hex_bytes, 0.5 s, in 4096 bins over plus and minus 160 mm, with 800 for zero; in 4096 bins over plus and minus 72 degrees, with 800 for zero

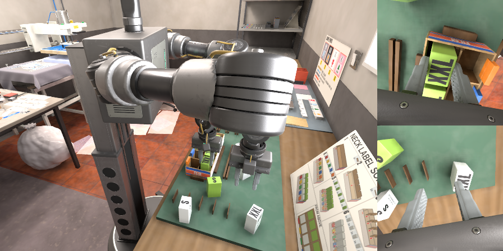R 171 478 450, 0 100 0, 95 0 -33, 42. L 67 559 650, 0 100 0, -94 0 33, 33. Base. Camera 648, -1 51 86, 100 1 0

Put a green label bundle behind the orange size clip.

8008008008008008009DC7FE7FD8058047FE8008FD800800800
